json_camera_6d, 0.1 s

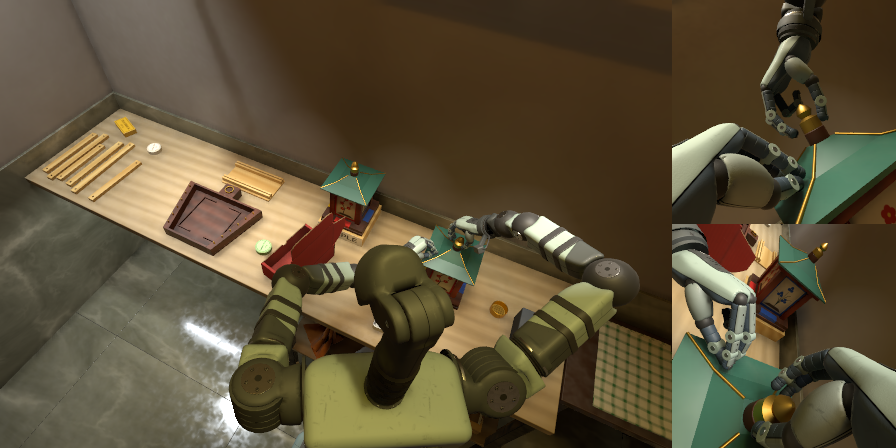R 366 52 1200, -6 63 77, -55 -67 50, 31, tips 13 17 105, 20 61 105, 5 61 105, -9 34 55. L 296 87 1228, 75 22 63, -43 88 20, 0, tips 14 -38 104, 20 -44 106, 5 -41 107, -8 -35 51. Base. Camera 1204, 3 -61 -79
{"right": {"position": [0.366, 0.052, 1.200], "rotation": [-0.832, 0.396, -0.389, -0.552, -0.667, 0.501], "gripper": 0.031, "thumb": [0.013, 0.017, 0.105], "index": [0.020, 0.061, 0.105], "middle": [0.005, 0.061, 0.105], "ring": [-0.009, 0.034, 0.055]}, "left": {"position": [0.296, 0.087, 1.228], "rotation": [0.506, 0.421, -0.753, -0.431, 0.879, 0.203], "gripper": 0.000, "thumb": [0.014, -0.038, 0.104], "index": [0.020, -0.044, 0.106], "middle": [0.005, -0.041, 0.107], "ring": [-0.008, -0.035, 0.051]}, "base": [0.000, 0.000, 0.000]}

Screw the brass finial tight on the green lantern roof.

{"right": {"position": [0.366, 0.052, 1.200], "rotation": [-0.832, 0.396, -0.389, -0.552, -0.668, 0.500], "gripper": 0.030, "thumb": [0.013, 0.019, 0.104], "index": [0.020, 0.060, 0.105], "middle": [0.005, 0.058, 0.105], "ring": [-0.009, 0.034, 0.055]}, "left": {"position": [0.297, 0.090, 1.230], "rotation": [0.505, 0.419, -0.754, -0.436, 0.879, 0.196], "gripper": 0.000, "thumb": [0.014, -0.042, 0.102], "index": [0.019, -0.040, 0.104], "middle": [0.005, -0.036, 0.104], "ring": [-0.008, -0.035, 0.051]}, "base": [0.000, 0.000, 0.000]}
